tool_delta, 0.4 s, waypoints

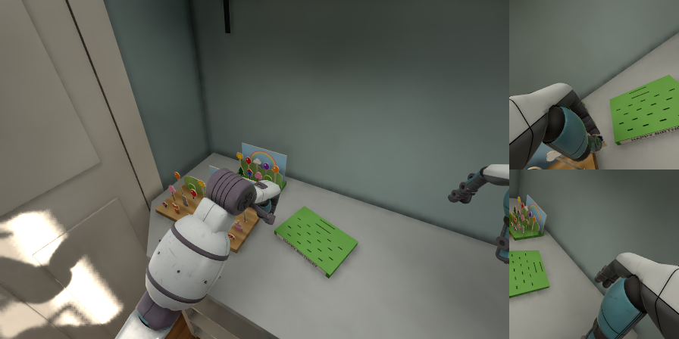R 444 360 304, 0 100 0, 13 0 99, 119, tips 21 -14 152, 30 130 154, 6 130 155. L 40 551 489, 7 99 12, -52 14 -84, 0, tips 21 -50 153, 25 -68 155, 9 -55 79. Base. Head 7 37. Camera 684, 0 61 79, 100 0 0

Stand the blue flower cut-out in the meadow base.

R500500500 L587472524499502510500t501489497i502511496m500500500 B500500500
